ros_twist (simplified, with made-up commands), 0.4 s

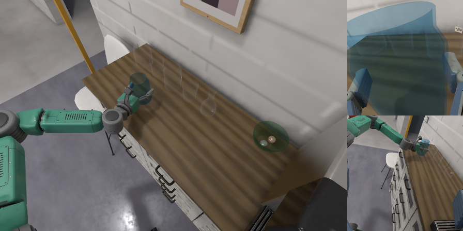R 322 -158 353, 4 98 -21, 100 -3 6, 116. L 559 637 86, 83 53 -16, 54 -84 0, 87. Base. Camera 371 100 698, 30 46 -84, 82 -57 -1

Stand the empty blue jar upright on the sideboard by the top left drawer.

right_twist: {linear: {x: 0.000, y: 0.000, z: 0.000}, angular: {x: 0.00, y: 0.00, z: 0.00}}
right_gripper: {position: 0.116}
left_twist: {linear: {x: 0.000, y: 0.006, z: -0.042}, angular: {x: 0.00, y: 0.00, z: 0.00}}
left_gripper: {position: 0.078}
cmd_vel: {linear: {x: 0.000, y: 0.000}, angular: {z: 0.000}}
